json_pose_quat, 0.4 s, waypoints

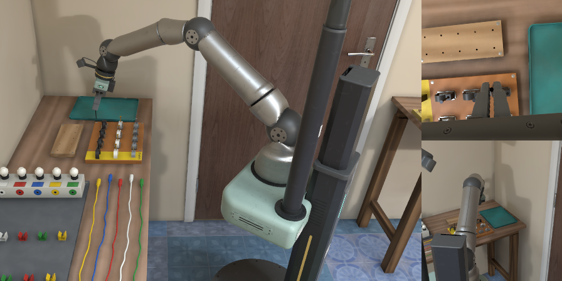R 740 75 113, 21 19 -96, 60 -80 -3, 5. Base. Camera -283 1067 866, 40 -75 -53, -85 -52 8
{"arm": {"position": [0.740, 0.075, 0.113], "rotation": [0.061, -0.940, -0.311, -0.129], "gripper": 0.005}, "base": [0.000, 0.000, 0.000]}

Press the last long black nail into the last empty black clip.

{"arm": {"position": [0.734, 0.038, 0.104], "rotation": [0.066, -0.940, -0.310, -0.129], "gripper": 0.000}}
